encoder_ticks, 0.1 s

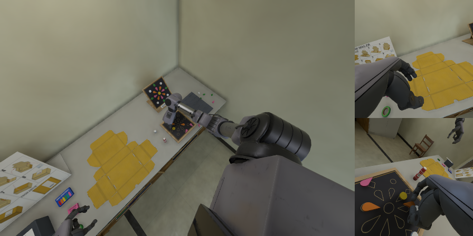R joints 9 22 79 58 -93 -96, 403 -330 815, 0 0 -100, -5 100 0, 4, tips 15 31 109, 22 55 110, 5 45 62, -12 43 55, -28 40 51. L joints -4 31 125 45 -75 16, 440 281 1013, -7 -34 -94, -98 18 0, 50, tips 15 -14 124, 23 -79 125, 5 -79 125, -11 -41 66, -27 -38 59. Torso joints 569. Base. Head -60 65. Camera 190 -53 1660, 21 -37 -90, -87 -50 0
2151,2296,2949,2712,986,954,4,15,31,109,22,55,110,5,45,62,-12,43,55,-28,40,51,1997,2402,3465,2565,1194,2234,50,15,-14,124,23,-79,125,5,-79,125,-11,-41,66,-27,-38,59,569,0,0,2048,1363,2784

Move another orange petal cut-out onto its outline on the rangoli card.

2157,2299,2931,2711,989,938,0,17,39,106,21,48,106,5,45,62,-12,43,56,-27,40,51,1997,2402,3465,2565,1193,2234,50,15,-14,124,23,-78,125,5,-80,125,-12,-40,65,-27,-38,59,569,0,0,2048,1364,2784
